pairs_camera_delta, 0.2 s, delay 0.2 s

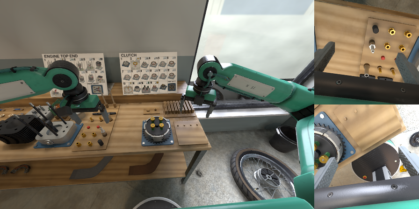R 174 34 494, 0 76 65, 94 22 -26, 110. L -276 69 449, 0 75 66, -100 3 -4, 110. Base. Camera 547, 0 -76 -65

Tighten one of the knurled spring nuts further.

done
